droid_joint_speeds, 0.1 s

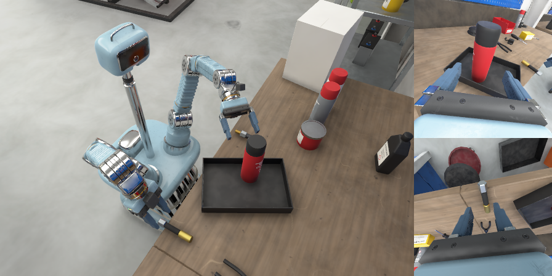R joints 5 0 3 51 -17 100 -14, 425 -407 1003, 44 0 -90, 0 100 0, 47. L joints -35 6 4 78 -5 38 167, 517 -28 1063, 68 -65 -33, -69 -73 0, 94. Torso joints 236. Camera 713 -613 1781, -32 54 -78, 87 50 -1

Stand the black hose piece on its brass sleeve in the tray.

[0.00, 0.00, 0.00, 0.00, 0.00, 0.00, 0.00, 0.50, 0.00, 0.00, 0.00, 0.00, 0.00, 0.00, 0.00, 0.00, 0.000]
